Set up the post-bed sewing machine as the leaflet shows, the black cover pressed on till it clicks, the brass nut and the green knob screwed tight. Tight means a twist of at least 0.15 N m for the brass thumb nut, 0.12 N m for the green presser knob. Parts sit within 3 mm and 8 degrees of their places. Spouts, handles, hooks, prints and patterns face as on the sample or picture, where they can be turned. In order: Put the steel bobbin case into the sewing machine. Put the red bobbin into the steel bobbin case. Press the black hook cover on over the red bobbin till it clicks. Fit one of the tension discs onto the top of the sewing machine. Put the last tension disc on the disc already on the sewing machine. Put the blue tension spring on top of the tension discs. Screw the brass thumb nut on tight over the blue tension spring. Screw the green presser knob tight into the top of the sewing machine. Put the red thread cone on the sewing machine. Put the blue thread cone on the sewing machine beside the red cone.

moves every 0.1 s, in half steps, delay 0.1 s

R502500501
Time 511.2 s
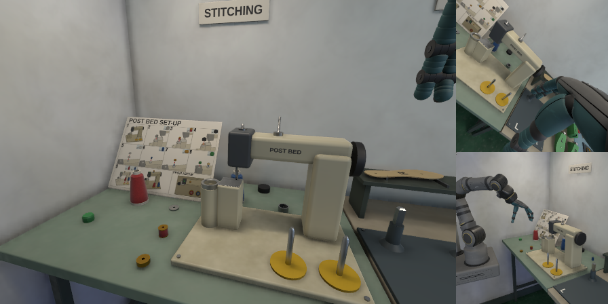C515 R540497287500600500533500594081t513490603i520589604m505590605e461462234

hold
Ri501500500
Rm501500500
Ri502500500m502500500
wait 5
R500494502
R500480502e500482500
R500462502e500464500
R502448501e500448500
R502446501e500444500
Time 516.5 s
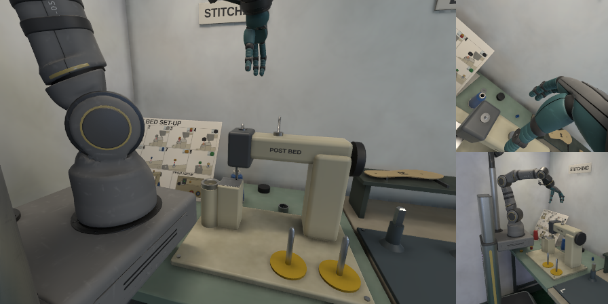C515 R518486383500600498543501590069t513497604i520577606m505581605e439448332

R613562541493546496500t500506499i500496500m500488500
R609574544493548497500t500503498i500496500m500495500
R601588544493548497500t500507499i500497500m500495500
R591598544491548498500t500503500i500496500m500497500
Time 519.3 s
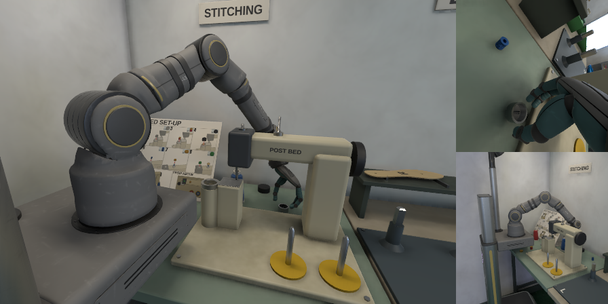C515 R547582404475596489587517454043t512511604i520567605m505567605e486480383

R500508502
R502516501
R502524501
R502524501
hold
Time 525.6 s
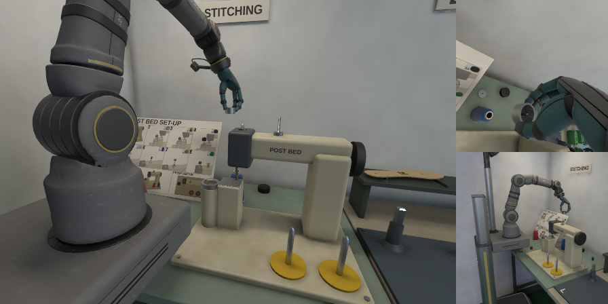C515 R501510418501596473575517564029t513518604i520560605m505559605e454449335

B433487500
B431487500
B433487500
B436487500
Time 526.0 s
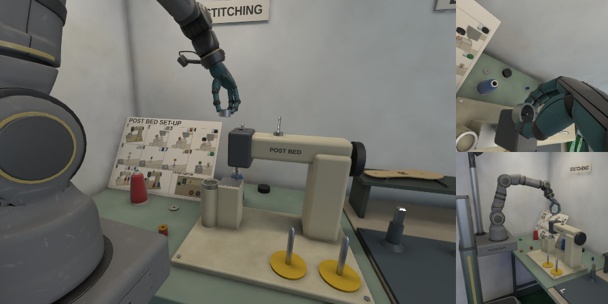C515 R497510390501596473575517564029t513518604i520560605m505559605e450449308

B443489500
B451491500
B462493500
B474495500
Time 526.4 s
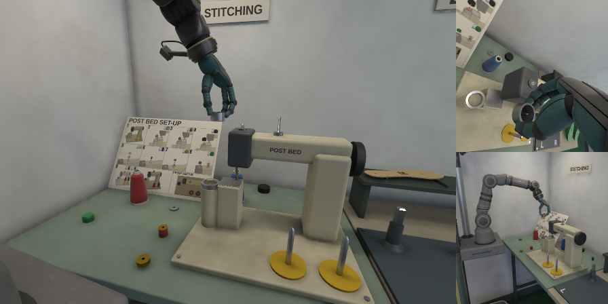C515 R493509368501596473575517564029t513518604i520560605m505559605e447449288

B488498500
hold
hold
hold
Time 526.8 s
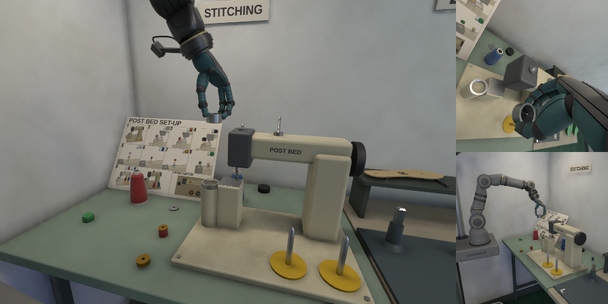C515 R493510364501596473575517564029t513518604i520560605m505559605e447449285

hold
hold
hold
R497500505500496500500
R491506512500492500500
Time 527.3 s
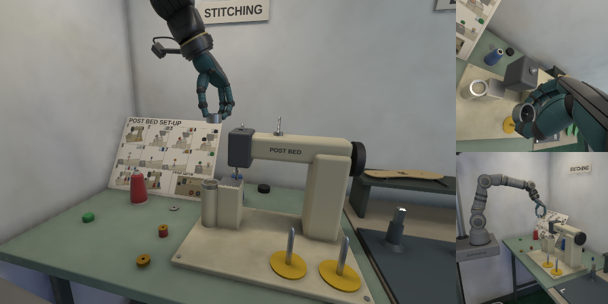C515 R493510364501596473575517564029t513518604i520560605m505559605e447449285

R482528521500484500500
R476554530500478500500
R470582538502470500500
R467598545502466500500
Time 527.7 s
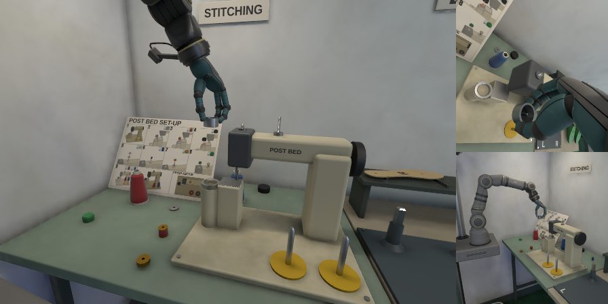C515 R490515367503596473568517571029t513518604i520560605m505559605e447450287

R475604551502462501500
R488602554502462501500
R506604552502468501500
R516604543504476501500
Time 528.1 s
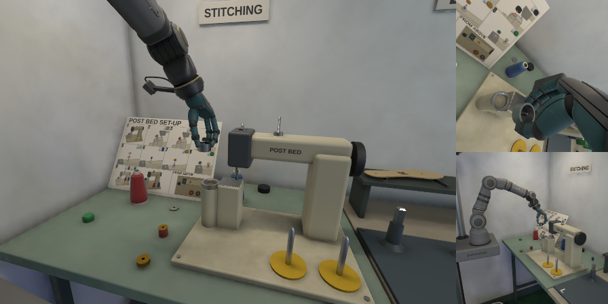C515 R486532376509597475552517584029t513518604i520560605m505559605e450453295

R519594528
R516574517502494500500
R510544506
R505520503
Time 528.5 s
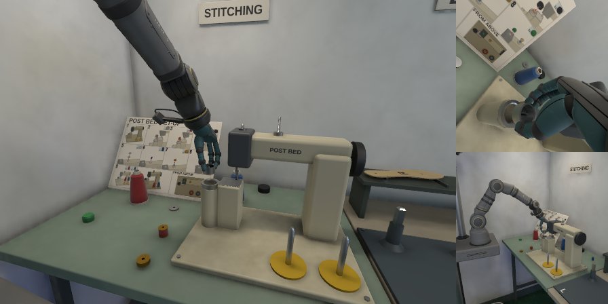C515 R489547381510597477545516588029t513518604i520560605m505559605e453458303

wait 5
R500498500
hold
hold
R502502500
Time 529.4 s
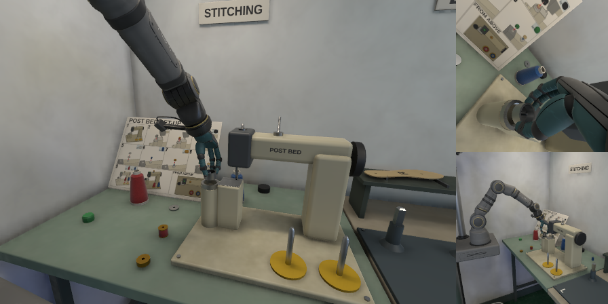C515 R489549381511597477545516588029t513518604i520560605m505559605e453458303

R504508499
R504514499
R502514500
R500514500
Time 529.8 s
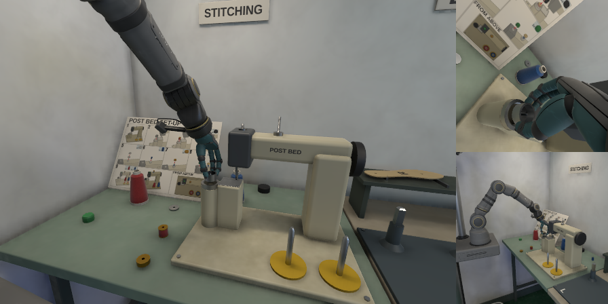C515 R489550381511597477545516588029t513518604i520560605m505559605e454459304

R500514500
hold
hold
hold
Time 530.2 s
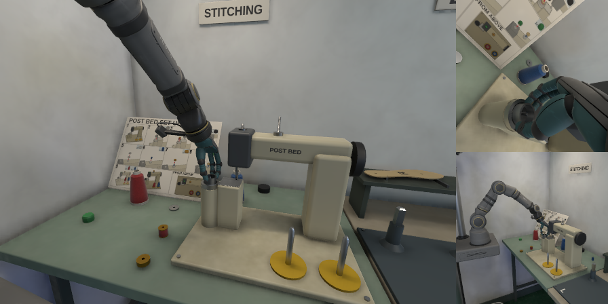C515 R489552381511597477545516588029t513518604i520560605m505559605e454459305

R502504500
R502508500t501504500
Rt500501500i500499500m500499500
Rt500499500i500501500m500501500
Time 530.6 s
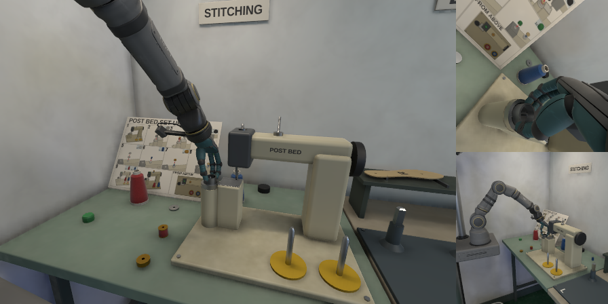C515 R489552381511597478545515588029t513517605i520559605m505559605e454459305

Ri500502500m500502500
Rt500499500i500504501m500503500
Rt500498500i500505501m500503500
Rm500503500
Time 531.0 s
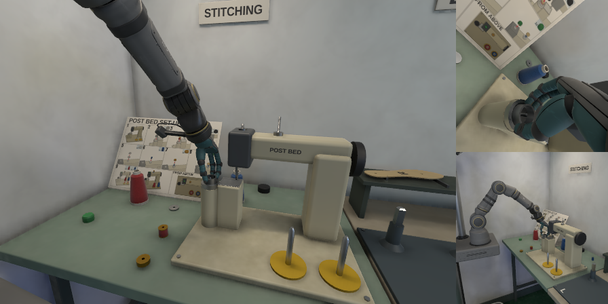C515 R489552381511597478545515588033t513515605i519559604m505562605e454459305

Ri501506501
Ri501507501
Ri501508501
Ri501509501
Ri501509501
Ri501510501
Ri501510501
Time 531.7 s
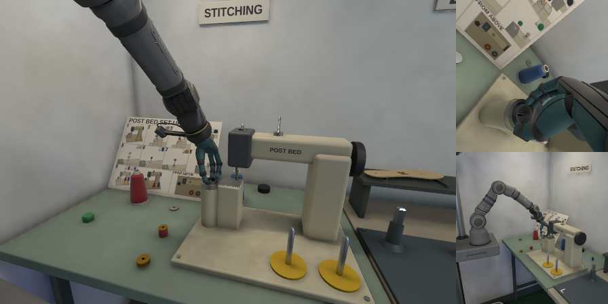C515 R489552381511597478545515588035t513514605i520560604m505564605e454459305

Ri501511501
Ri501511501
Ri501511501
R499500502i501511501
R493488504500498502500i501512501
R473482508502490501500
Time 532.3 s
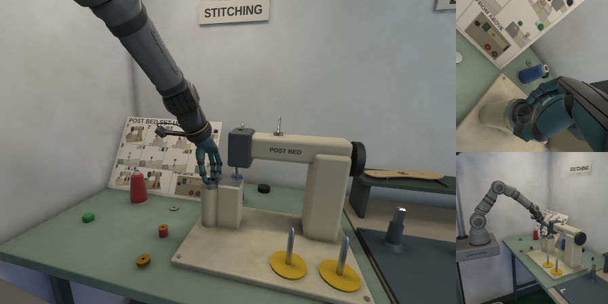C515 R489552381511597478545515588039t513514605i520567605m505564605e453459305

R446480513505482503500i500497500m500501500
R422502510510472506500t500501500i500496500m500499500
R412532500514464509500i500494500m500499500
R419566478518462514500t500506500i499501500m500497500
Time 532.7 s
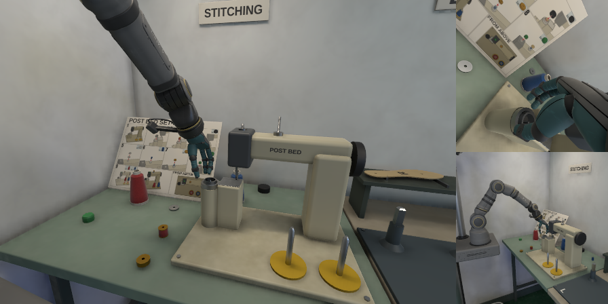C515 R480551383511598482534513593039t513514605i520569606m505564605e452457302

R432592455520464516500t500501500i500498500m501500500
R437604441519470518500m501500500
R430606439516478517500i500494500m500501500
R431598451513486513500
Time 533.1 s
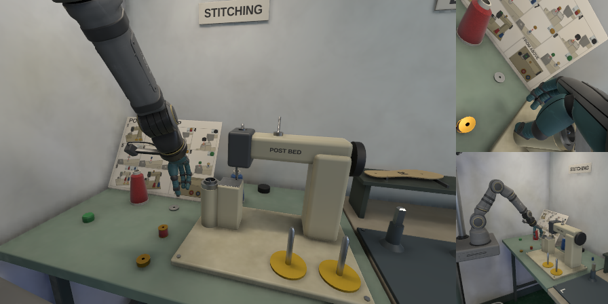C515 R468565376505600495514504599036t513516605i520567606m506563605e452458304

R447586469508494508500
R472564484
R488536495
hold
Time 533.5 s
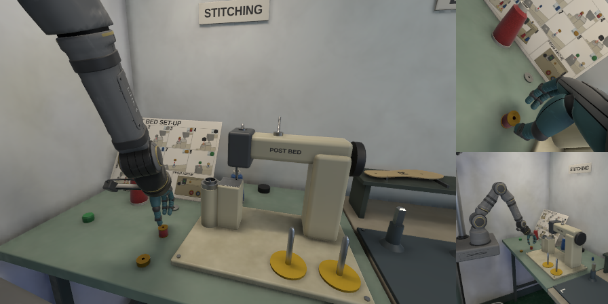C515 R459579371500600500510500600035t513516605i520563606m505563605e448463311

hold
hold
R502510500
R502518500
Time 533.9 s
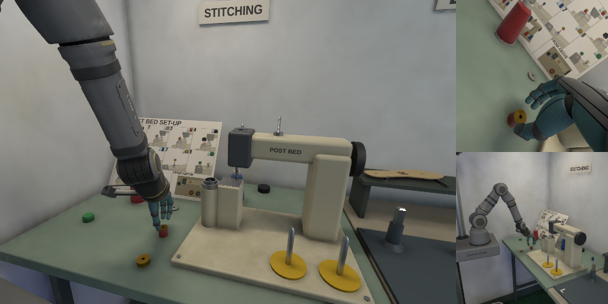C515 R458580371500600500510500599035t513516605i520563606m505563605e448463312

R502526500
R502524500
R502516500
R502510500
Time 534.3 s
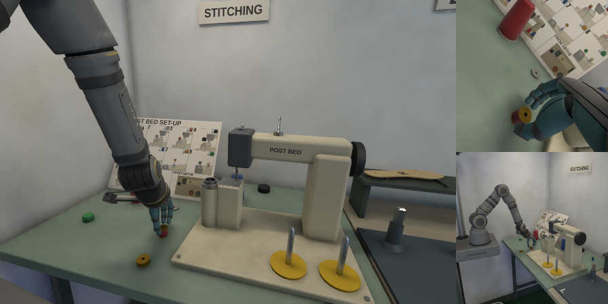C515 R459584371500600500510500599035t513516605i520563606m505563605e448466315

hold
Rt500503500i500496500m500497500
Rt500505500i500494500m500495500
Ri500494500m500495500
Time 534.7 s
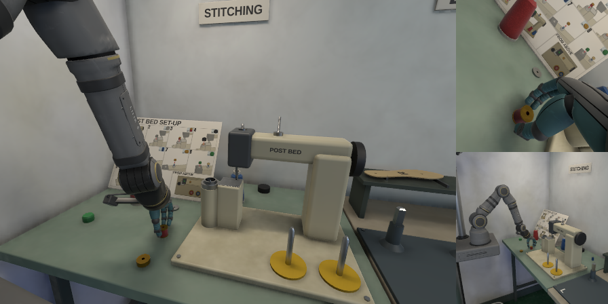C515 R459585371500600500510500599030t513518605i520560606m505561605e448466315

Rt500505500i500494500m500495500
Rt500504500i500494500m500495500
Rt500505500i500494500m500495500
Rt500502500m500495500
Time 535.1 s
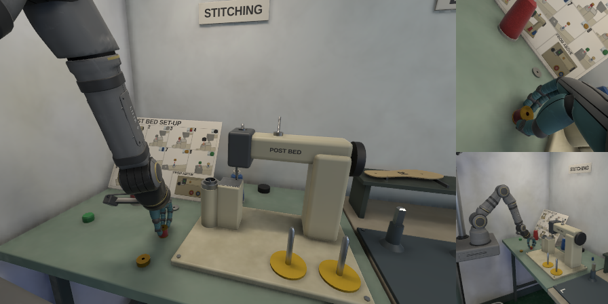C515 R459585371500600500510500599020t513522605i520554606m505555605e448466315

Ri500498499m500499499
Rt501506498i499497499m500498499
Rt501508498m500499499
Rt501508498i499496499m500497499
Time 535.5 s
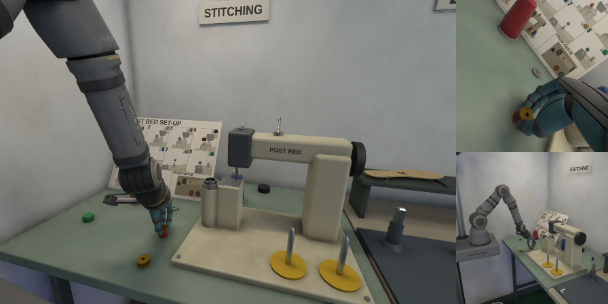C515 R459585371500600500510500599019t513522605i520553606m505554605e448466315

hold
Ri500495499
hold
hold
R502484501500502500500
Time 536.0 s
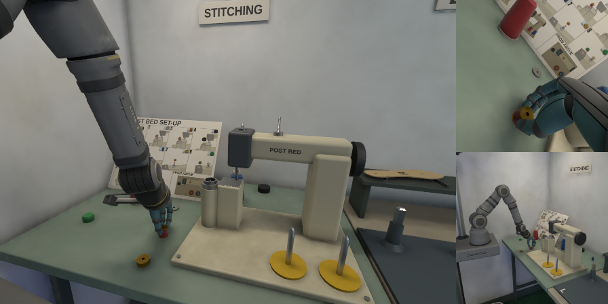C515 R459585371500600500510500599019t513522604i521553606m506554605e448466315

R507468503500504500500
R516444506500510500500
R527426510500518500500
R537406518500526500500
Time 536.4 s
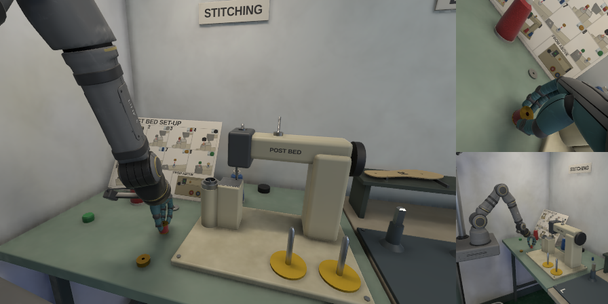C515 R460579371500600500513500599019t513522604i521553606m506554605e448462310

R547392524500532500500
R548382528500536502500
R548378530500534502500
R552382529502530501500
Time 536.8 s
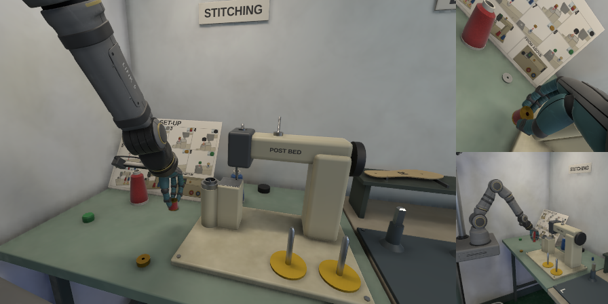C515 R467562375500600500531500595019t513522604i521553606m506554605e446455300

R564390528502524500500
R585418521500516500500
R598450516500510500500
R593490509
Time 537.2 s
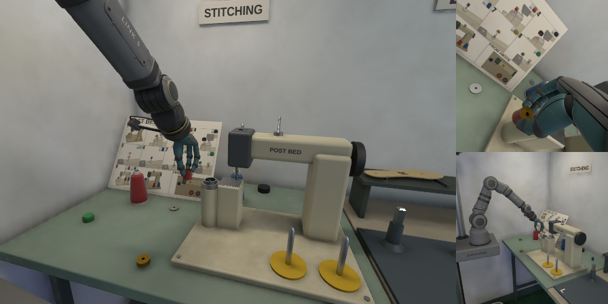C515 R478544380499600501543500590019t513522604i521553606m506554605e449453295

R569516506
R538522503
hold
R504506499
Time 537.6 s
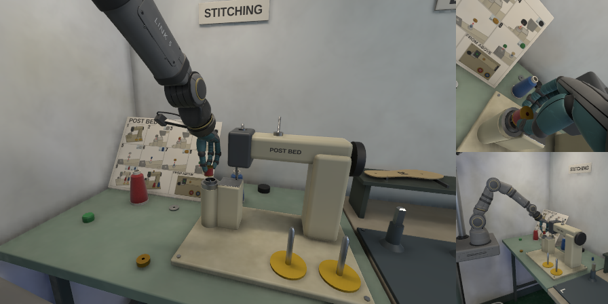C515 R489546381499600501545500589019t513522604i521553606m506554605e454455297

hold
hold
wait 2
R500504502
R500508502
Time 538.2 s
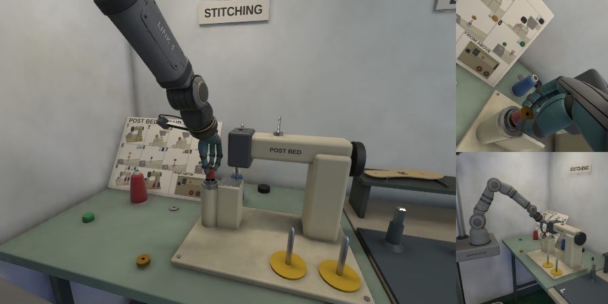C515 R489546381499600501545499589019t513522604i521553606m506554605e454455297

R500512500
R502514500
R502514500
R502510500
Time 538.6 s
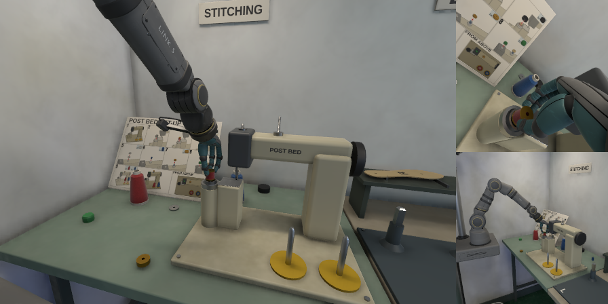C515 R489548381499600501545499589019t513522604i521553606m506554605e455455298

hold
hold
hold
R500508500t502506499i498495498
R500516500t501505499i499496498m500498499
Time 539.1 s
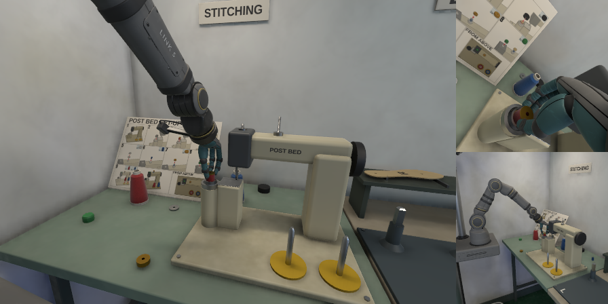C515 R489549381499600501545499589019t513522604i521553606m506554605e455456298

R500516500t500502500i500499500m500499500
Rt499500500i501501500m500501500
Rt500499500i500502500m500502500
R502500500t500498500i500502500m500503500
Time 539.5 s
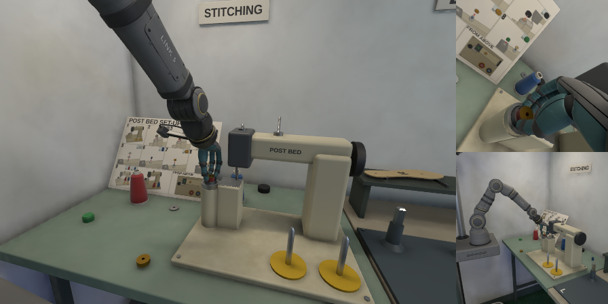C515 R489552381499600501545500589021t513521605i521554606m506555605e455456299

Rt500498500i500503500m500503500
Rt500495500i500507500m500505500
Rt500497500
Ri499505500
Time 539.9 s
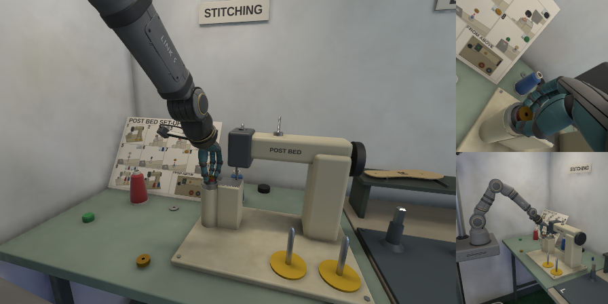C515 R489552381499600501545499589028t512518605i521558606m506559605e455456299

Ri499502500
hold
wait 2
R500486500
R499472496
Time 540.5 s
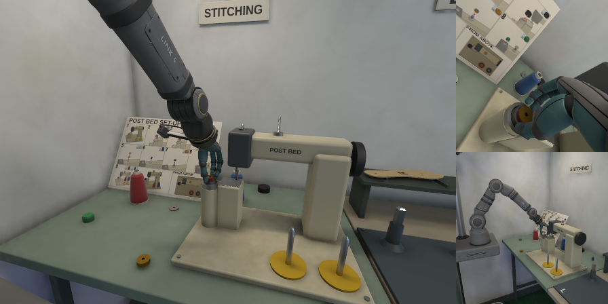C515 R489551381499600501545500589032t512517605i520562606m506561605e455456299

R491452488t500501500
R486436475
R481418465
R482408459
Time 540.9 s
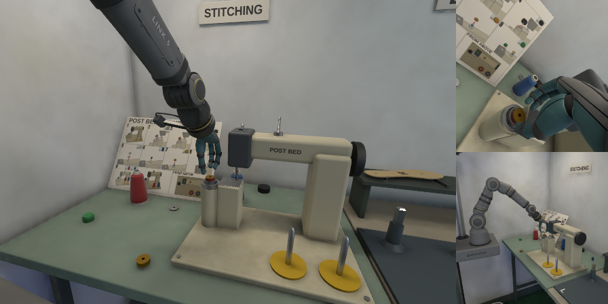C515 R487542377499600501545499589031t512518605i520562606m506561605e452452292

R487424462
R493452469
R497480480
hold
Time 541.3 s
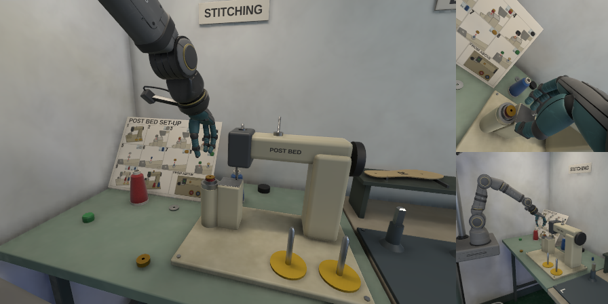C515 R485532372499600501545499589031t512518605i520562606m506561605e448449283

hold
hold
B501500500
B507502500
B519504500
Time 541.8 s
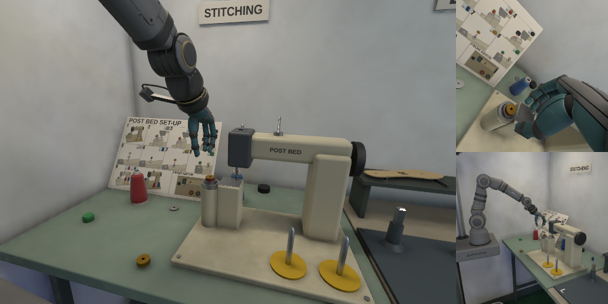C515 R485531372499600501545499589031t512518605i520562606m506561605e447449284

B534508500
B547511500
B556513500
B562514500
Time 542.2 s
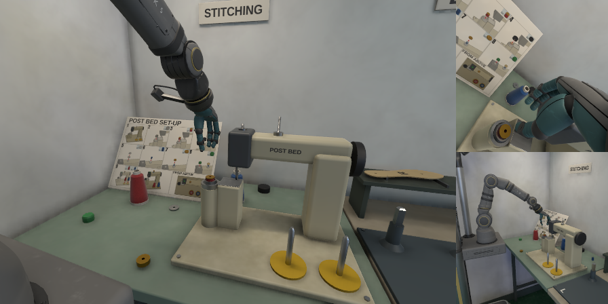C515 R487532389499600501545499589031t512518605i520562606m506561605e450449301

B565515500
B564515500
R500500502 B559514500
B550511500
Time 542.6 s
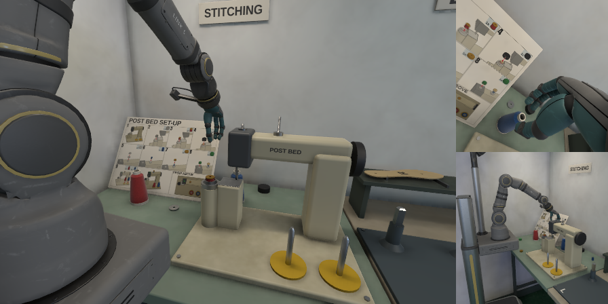C515 R490532415499600501545500589031t513518605i520562606m506561605e452449327

B539509500
B526506500
hold
hold
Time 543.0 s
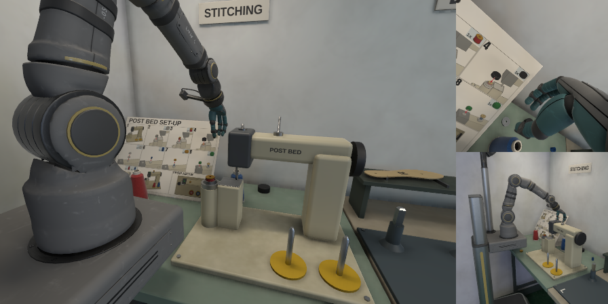C515 R492532428499600501545500589031t513518605i520562606m506561605e454449339

hold
hold
hold
hold
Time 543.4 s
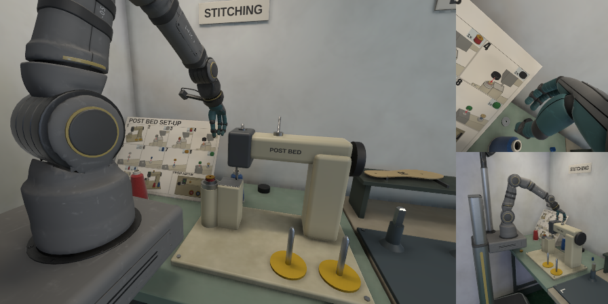C515 R491532427499600501545499589031t513518605i520562606m506561605e454449338

hold
R511494502500504500500
R524492505500510500500t500498500i500501500m500502500
R545506510500518500500t500492500i500507500m500508500
R567528513500528500500t500487500i500513500m500513500
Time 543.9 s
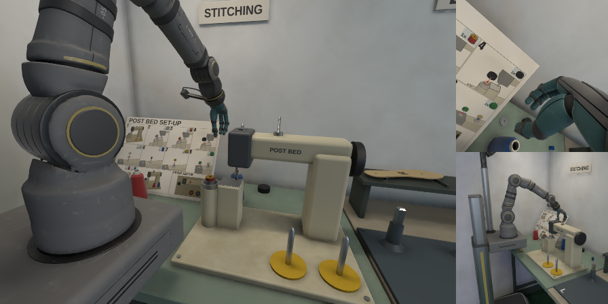C515 R494531427499600501549499587035t512516605i520563606m506563605e454449339

R587556512500536500500t500488500m500512500
R601574511500544500500
R608586505500546498500
R610592503500548498500
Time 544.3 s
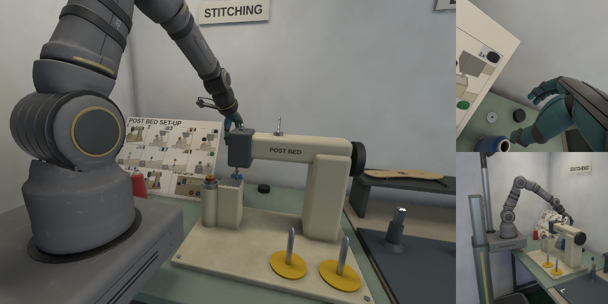C515 R510542429499600501567500574057t512505605i520574606m506575605e459454351

R606596506500548498500
R599596511500550498500
R589598522500550498500
R578600533500548498500
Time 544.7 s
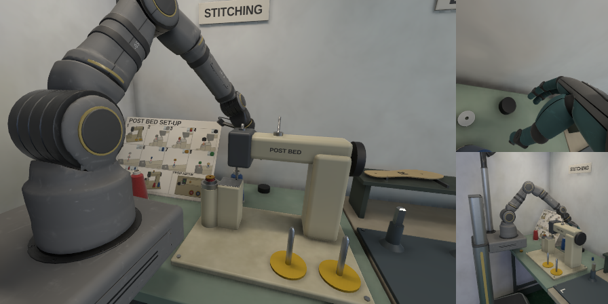C515 R527558431499600500585501552058t512504605i520575606m506575605e463466367

R564604546500546498500
R552606554500544500500
R536596547500534500500
R522580534502524500500
